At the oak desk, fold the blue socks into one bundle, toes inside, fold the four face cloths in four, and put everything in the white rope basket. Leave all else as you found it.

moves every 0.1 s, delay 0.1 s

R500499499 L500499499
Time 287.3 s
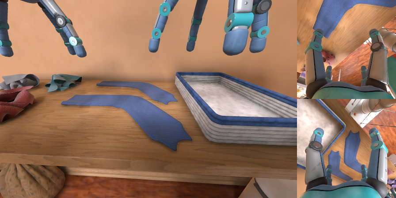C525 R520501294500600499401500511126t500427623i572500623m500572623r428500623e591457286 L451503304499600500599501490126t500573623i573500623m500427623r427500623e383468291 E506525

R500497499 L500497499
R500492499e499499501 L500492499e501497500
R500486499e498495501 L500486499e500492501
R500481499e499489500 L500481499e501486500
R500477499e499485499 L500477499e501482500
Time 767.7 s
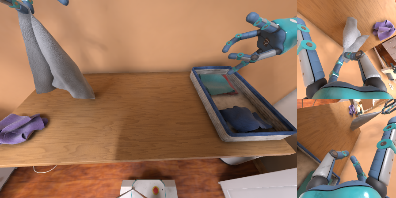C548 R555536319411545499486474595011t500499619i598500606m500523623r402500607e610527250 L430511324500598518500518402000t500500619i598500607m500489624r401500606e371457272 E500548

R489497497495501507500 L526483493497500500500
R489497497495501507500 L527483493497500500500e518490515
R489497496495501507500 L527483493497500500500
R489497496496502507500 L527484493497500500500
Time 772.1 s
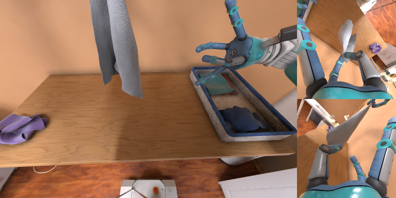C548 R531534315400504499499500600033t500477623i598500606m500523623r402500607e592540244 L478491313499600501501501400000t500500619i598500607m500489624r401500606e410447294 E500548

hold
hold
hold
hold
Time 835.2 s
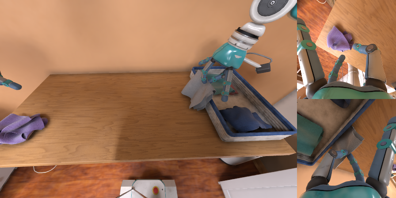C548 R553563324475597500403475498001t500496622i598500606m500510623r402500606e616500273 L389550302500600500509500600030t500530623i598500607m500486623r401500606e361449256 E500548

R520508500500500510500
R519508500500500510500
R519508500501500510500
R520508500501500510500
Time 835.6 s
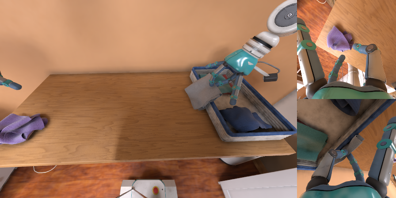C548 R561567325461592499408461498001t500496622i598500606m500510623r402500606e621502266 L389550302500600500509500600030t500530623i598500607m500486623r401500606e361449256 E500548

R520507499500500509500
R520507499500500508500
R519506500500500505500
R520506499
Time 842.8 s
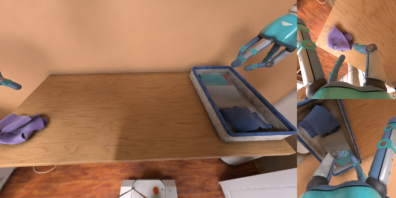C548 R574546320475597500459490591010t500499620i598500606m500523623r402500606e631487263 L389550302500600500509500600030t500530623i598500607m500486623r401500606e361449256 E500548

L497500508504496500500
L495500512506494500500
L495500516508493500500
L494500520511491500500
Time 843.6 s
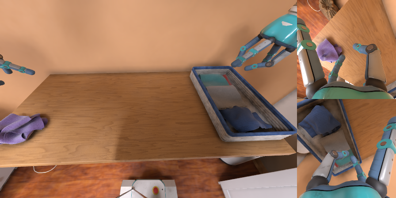C548 R574546320475597500459490591010t500499620i598500606m500523623r402500606e631487263 L385551317499597523488477597030t500530623i598500607m500486623r401500606e361451257 E500548

L492494531517487493500
L493493532517487491500e500505502
L495491531517488489500e500505502
L497490529516489486500e499506500
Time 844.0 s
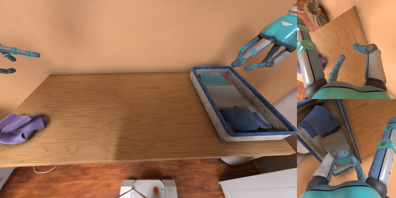C548 R574546320475597500459490591010t500499620i598500606m500523623r402500606e631487263 L381549331501589546466457584030t500530623i598500607m500486623r401500606e360453257 E500548

Re500497501 L498489526515490484500e499507500
L499489522513492483500e499509501
L502490518510494481500e498510499
L504492513507496480500e498510499
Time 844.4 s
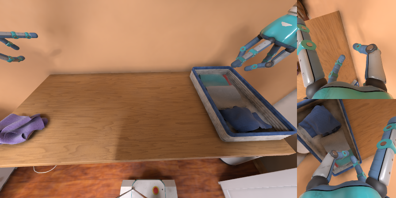C548 R574546320475597499459490591010t500499620i598500606m500523623r402500606e631487263 L381545344512575565445451567030t500530623i598500607m500486623r401500606e360456257 E500548

L504494508504497479500e498509498
L505497502500499479500e499509500
L505500496496500480500e499509500
L504503490492501481500e498508497
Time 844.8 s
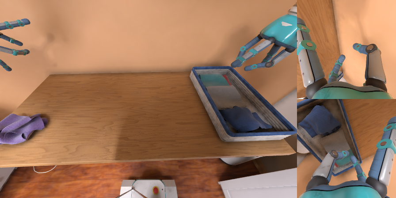C548 R574546320475597500459490591010t500499620i598500606m500523623r402500606e631487263 L383542348531564570429467562030t500530623i598500607m500486623r401500606e360460257 E500548

L503506485488501482500e498508497
L501510481485501484500e499508499
L498513477482500486500e499509500
L495514474479499489500e498509497
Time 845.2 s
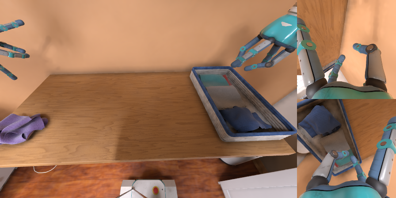C548 R572548320475597499458490590010t500499620i598500606m500523623r402500606e629488263 L383547340549565559425497566030t500530623i598500607m500486623r401500606e357465255 E500548

L493515472477499491500e498510498
L490516470477498494500e498508500
L488515470477497496500e499506499
Re500502499 L486515469476496498500e499507498
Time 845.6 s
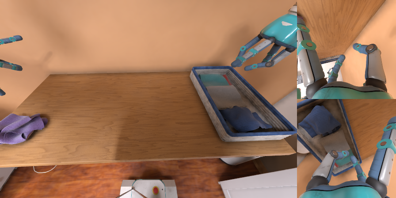C548 R574546320475597500459490591010t500499620i598500606m500523623r402500606e631487263 L381554327558574534425532558030t500530623i598500607m500486623r401500606e358468255 E500548

L484513469477495500500e499506498
L484511471478494502500e499506498
L485510473480494503500e499506498
L485507476482495503500e500504499
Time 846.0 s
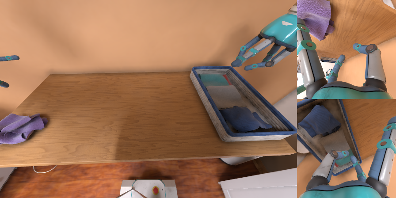C548 R574546320475597500459490591010t500499620i598500606m500523623r402500606e631487263 L374560314556582511421548538030t500530623i598500607m500486623r401500606e358470254 E500548

L486506479484495503500e501503501
L488506481486495503500e500505499
L490503485489496503500
L492501488492497503500
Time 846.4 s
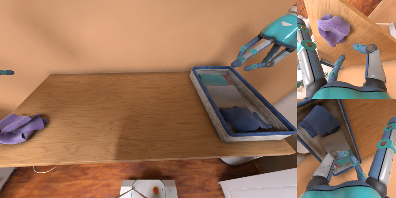C548 R574546320475597499459490591010t500499620i598500606m500523623r402500606e631487263 L369563306552585497417551522030t500530623i598500607m500486623r401500606e358471254 E500548

L495500493495498502500
L497500496
hold
hold
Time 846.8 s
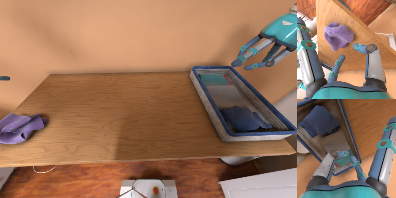C548 R574546320475597500459490591010t500499620i598500606m500523623r402500606e631487263 L366563302550586492415550514030t500530623i598500607m500486623r401500606e358471254 E500548

hold
Lt500484500m500491499
Lt500483501m500489500
Lt500483499m500489500
Lt500491499m500486501
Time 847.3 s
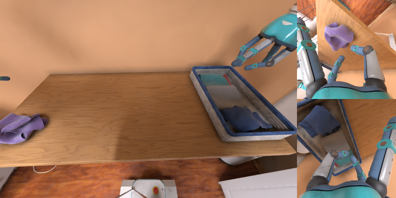C548 R574546320475597500459490591010t500499620i598500606m500523623r402500606e631487263 L366564302550586492415550515025t500519624i598500607m500481623r401500606e358471254 E500548

Lm500485501
Lm500485501
Lm500485500
Lm500488499
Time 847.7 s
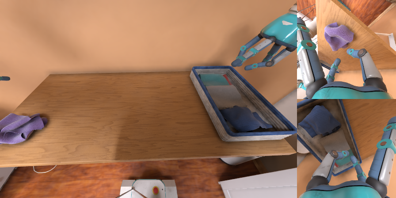C548 R574546320475597500459490591010t500499620i598500606m500523623r402500606e631487263 L366564302550586492415550515033t500510623i598500607m500464624r401500606e358471254 E500548

hold
hold
hold
Lm500499500
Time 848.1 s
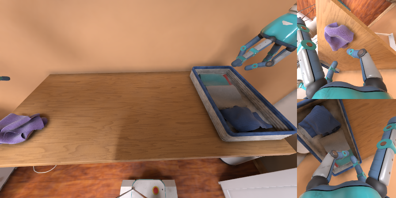C548 R574546320475597500459490591010t500499620i598500606m500523623r402500606e631487263 L366564302550586492415550515043t500510623i598500607m500454623r401500606e358471254 E500548

hold
L501502499500500499500
L501507499500501498500
L501514500499501496500
L502519500499501494500
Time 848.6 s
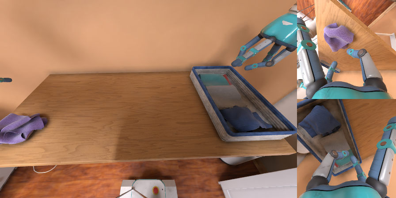C548 R574546320475597500459490591010t500499620i598500606m500523623r402500606e631487263 L367567302552585491417553515043t500510623i598500607m500454623r401500606e359475256 E500548

L503521500499501494500
L503521500499501494500
L503520499499501494500
L503520498499501495500
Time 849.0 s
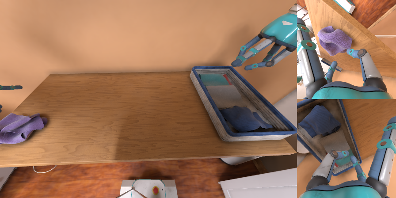C548 R574546320475597500459490591010t500499620i598500606m500523623r402500606e631487263 L368575302559580488422560515043t500510623i598500607m500454623r401500606e363485259 E500548

L502515499499501497500
L502510499500501498500
L501504499500500499500
hold
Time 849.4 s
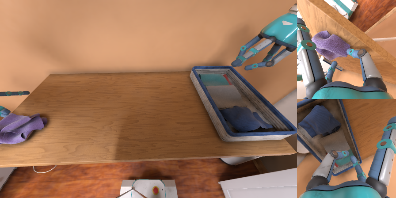C548 R574546320475597500459490591010t500499620i598500606m500523623r402500606e631487263 L369582302563577487425564516043t500510623i598500607m500454623r401500606e368496262 E500548

L500498499500500500500
hold
Lm500490500
Lm500486500
hold
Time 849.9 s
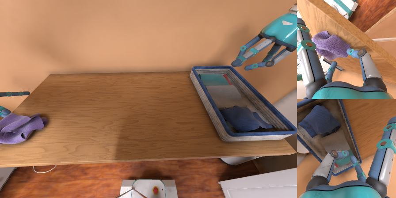C548 R574546320475597500459490591010t500499620i598500606m500523623r402500606e631487263 L369582302563577487425564516047t500510623i598500607m500450623r401500606e369496262 E500548

Lm500490500
hold
hold
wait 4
L500498500500502500500
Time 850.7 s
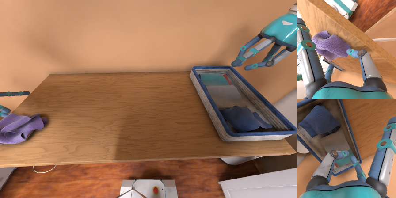C548 R574546320475597500459490591010t500499620i598500606m500523623r402500606e631487263 L369582302563577487425564516060t500510623i598500607m500438623r401500606e369496262 E500548

L499498502501504501500
L500497503501506502500
L500496504501508503500
L500497504501510503500
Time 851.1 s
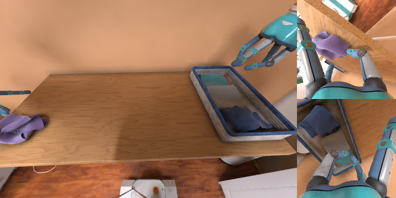C548 R574546320475597500459490591010t500499620i598500606m500523623r402500606e631487263 L369581303560578483425563521060t500510623i598500607m500438623r401500606e370497264 E500548

L500497504501511503500
L500497503502512504500
L501498503502512504500
L500498502501512503500
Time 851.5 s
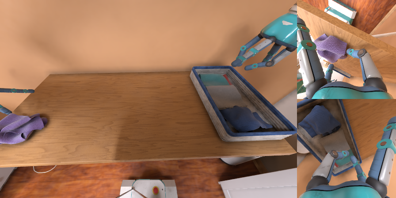C548 R574546320475597500459490591010t500499620i598500606m500523623r402500606e631487263 L368580305552581475427558535060t500510623i598500607m500438623r401500606e373496267 E500548

L501499501501512502500
L502499501502511502500
L503500500501512502500
L503500500501512501500
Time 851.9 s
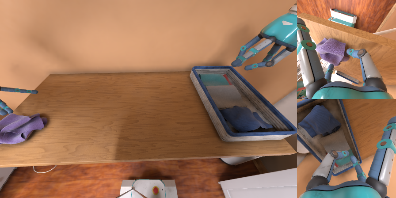C548 R574546320475597500459490591010t500499620i598500606m500523623r402500606e631487263 L369580305545584468432555549060t500510623i598500607m500438623r401500606e375495270 E500548

L504501501501512501500
L505502500501512501500
L506502500501512501500
L505501500501512501500
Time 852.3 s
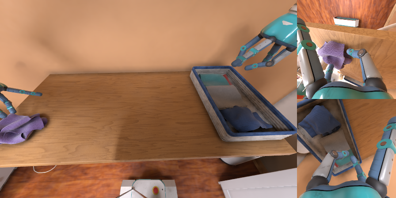C548 R574546320475597500459490591010t500499620i598500606m500523623r402500606e631487263 L370582306537584461442553561060t500510623i598500607m500438623r401500606e378495273 E500548

L505501500501512501500
L506501499501511501500
L506501498501509501500
L505500495
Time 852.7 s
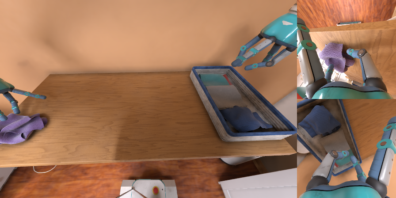C548 R574546320475597500459490591010t500499620i598500606m500523623r402500606e631487263 L373583306529586457452552571060t500510623i598500607m500438623r401500606e379494275 E500548

L506500490
L506499487500500500500
L507499486
L506498489
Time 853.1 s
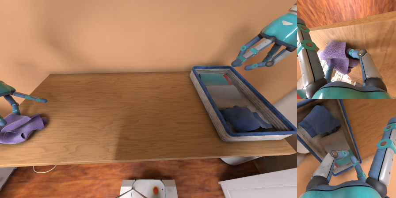C548 R574546320475597500459490591010t500499620i598500606m500523623r402500606e631487263 L375583302527586456454552572060t500510623i598500607m500438623r401500606e375490273 E500548

L504496492
L501491496
L499487498
L498485499
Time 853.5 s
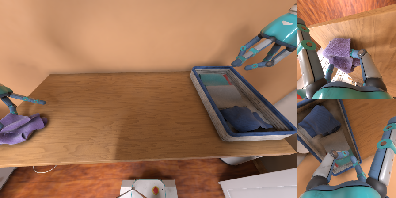C548 R574546320475597500459490591010t500499620i598500606m500523623r402500606e631487263 L377581299527586456454551572060t500510623i598500607m500438623r401500606e372486271 E500548

L497487498
L494491499
L492495499
L491496499
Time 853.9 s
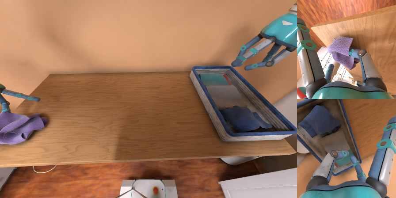C548 R574546320475597500459490591010t500499620i598500606m500523623r402500606e631487263 L375577299527586456454552572060t500510623i598500607m500438623r401500606e370482270 E500548

L490497499
L491498499
L493499499
L496499499
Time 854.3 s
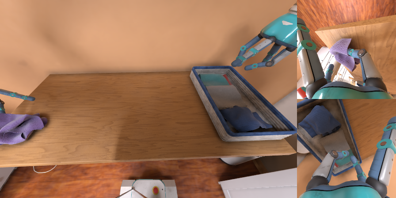C548 R574546320475597500459490591010t500499620i598500606m500523623r402500606e631487263 L371576299527586456454552572060t500510623i598500607m500438623r401500606e369483269 E500548

hold
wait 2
L500499497
L501500495
L500500495
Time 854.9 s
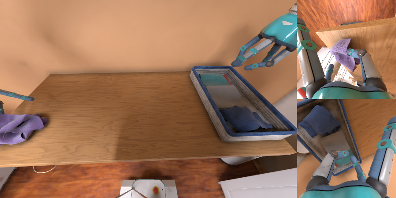C548 R574546320475597500459490591010t500499620i598500606m500523623r402500606e631487263 L370576298527586456454552572060t500510623i598500607m500438623r401500606e369483269 E500548

L500500495
hold
hold
hold
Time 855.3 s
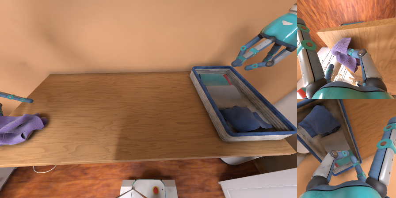C548 R574546320475597500459490591010t500499620i598500606m500523623r402500606e631487263 L370577297527586456454552572060t500510623i598500607m500438623r401500606e368482268 E500548

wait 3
Lm500515501
Lm500522502
Lm500515503
Lm500512503
Lm500511502
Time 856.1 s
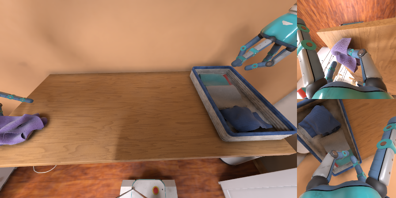C548 R574546320475597500459490591010t500499620i598500606m500523623r402500606e631487263 L370577297527586456454552572043t500510623i598500607m500454625r401500606e368482268 E500548

Lm500513501
Lm500515500
Lm500515499
Lm500515499
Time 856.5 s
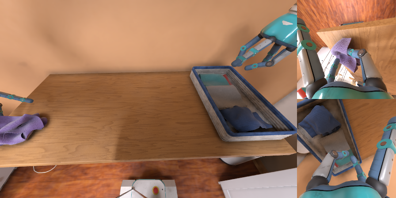C548 R574546320475597500459490591010t500499620i598500606m500523623r402500606e631487263 L370577297527586456454552572029t500510623i598500607m500468627r401500606e368482268 E500548

Lm500515498
Lm500515497
Lm500515496
Lm500512496
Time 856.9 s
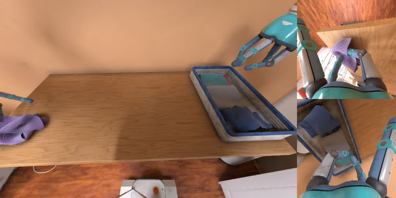C548 R574546320475597500459490591010t500499620i598500606m500523623r402500606e631487263 L370577297527586456454552572014t500510623i598500607m500483626r401500606e368482268 E500548

Lt500490496m500505498
Lm500511493
Lt500492497
hold
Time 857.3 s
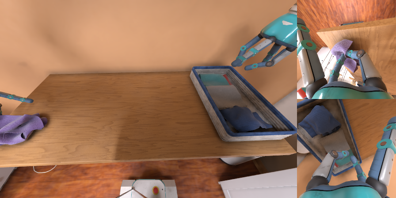C548 R574546320475597500459490591010t500499620i598500606m500523623r402500606e631487263 L370577297527586456454552572000t500505622i598500607m500492622r401500606e368482268 E500548

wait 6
R498497499500501503500 L500494499501501500500
R496496499499502505500 L501489500503503501500
R494495498498504508500 L501483500504504502500
R492493498497505510500 L502479501505505502500
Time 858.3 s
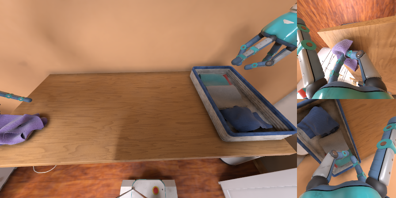C548 R573545320471596499461489591010t500499620i598500606m500523623r402500606e631487262 L370575297526587457455550574000t500505622i598500607m500492622r401500606e367480267 E500548

R491492498497506512500 L503476501506506503500
R490492498497506514500 L504474501507506503500
R490492497497507514500e502503495 L505473501507506503500e493472491
R490492497497507514500 L506473501506507503500
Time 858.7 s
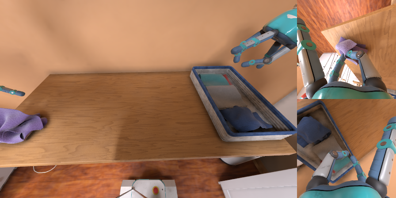C548 R568542320454589498471487595010t500499620i598500606m500523623r402500606e632489260 L371565298519591463460541582000t500505622i598500607m500492622r401500606e363469263 E500548

R491494497497506514500 L506474502506508503500
R491495498497505513500 L506475502507508503500
R491495498497504511500 L508475503508510501500
R491495498498503509500 L511475502508513500500
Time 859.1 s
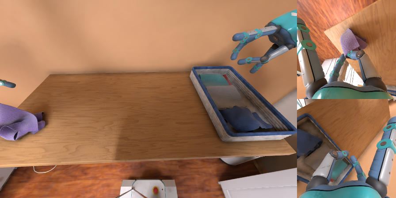C548 R564540319437578499483487598010t500499620i598500606m500523623r402500606e633492257 L374555299511595471468531590000t500505622i598500607m500492622r401500606e361459258 E500548

R492496498498502507500 L514475502508514500500
R493496498498501507500 L516476502508514500500
R493496499498501507500 L518476503508514500500
R493497498498501507500 L520476503508514500500
